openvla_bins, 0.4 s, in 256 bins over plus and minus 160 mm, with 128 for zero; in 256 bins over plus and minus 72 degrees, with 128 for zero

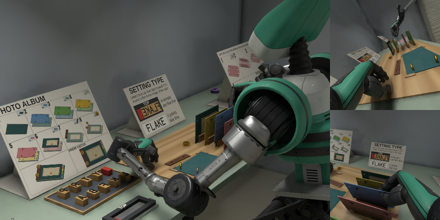R 268 -8 2005, -42 90 -9, -77 -30 57, 0, tips 15 39 124, 26 50 125, 3 51 124, -10 41 57, -22 41 52. L -41 181 1766, 33 69 64, -27 72 -64, 12, tips 15 -34 124, 21 -61 126, 4 -61 125, -12 -61 122, -28 -64 109. Base. Camera 1522, 0 -95 -31

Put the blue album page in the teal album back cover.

126 116 121 128 128 128 0 128 128 128 128 128 128 128 128 128 127 129 128 128 128 128 128 128 128 128 128 128 92 128 128 128 128 128 128 128 128 128 128 128 128 128 128 128 128 128 128
